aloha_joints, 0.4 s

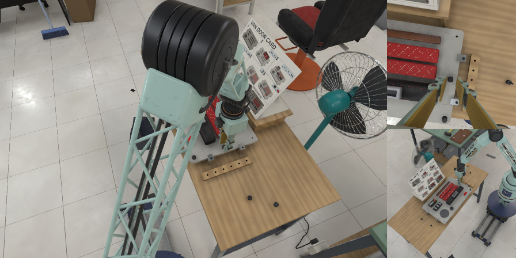R joints 52 31 116 0 34 38, 442 -520 88, 0 0 -100, -100 -1 0, 31. Torso joints 30. Base. Camera -38 -177 1036, 53 -21 -82, -36 -93 0
[0.900, 0.533, 2.026, -0.002, 0.585, 0.667, 0.18, 0.030, 0.000, 0.000, 0.000]

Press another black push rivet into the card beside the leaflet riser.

[1.026, 0.479, 2.073, 0.005, 0.591, 0.475, 0.22, 0.030, 0.000, 0.000, 0.000]
